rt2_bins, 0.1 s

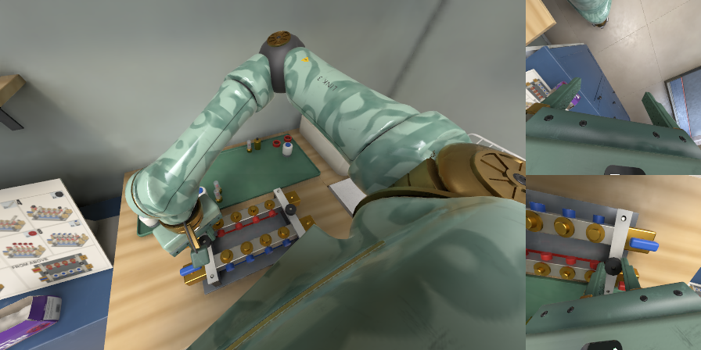R 312 -48 992, -1 -1 -100, -7 100 -1, 28. L 204 463 1123, 1 1 -100, -50 87 0, 110. Base. Head -42 50. Camera 109 -51 1409, 48 -43 -76, -67 -74 0

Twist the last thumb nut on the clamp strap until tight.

0 128 127 128 129 129 122 156 128 128 128 128 128 128 0 128 128 128 128 128
